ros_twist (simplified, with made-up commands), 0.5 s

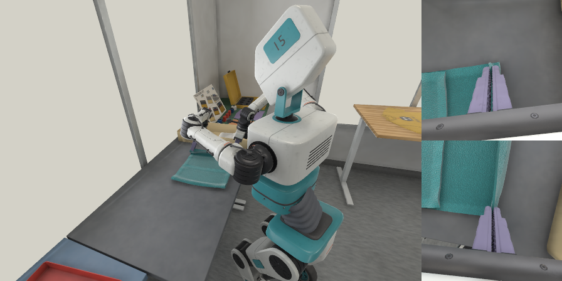R 413 -68 59, 22 19 -96, 54 -84 -4, 3. L 632 73 60, 32 24 -92, 54 -84 -4, 4. Base. Camera -271 631 676, 69 -54 -47, -64 -77 -6

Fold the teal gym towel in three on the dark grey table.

right_twist: {linear: {x: -0.113, y: 0.180, z: 0.067}, angular: {x: 0.05, y: 0.07, z: 0.01}}
right_gripper: {position: 0.002}
left_twist: {linear: {x: -0.114, y: 0.184, z: 0.067}, angular: {x: -0.01, y: 0.09, z: 0.00}}
left_gripper: {position: 0.002}
cmd_vel: {linear: {x: 0.000, y: 0.000}, angular: {z: 0.000}}
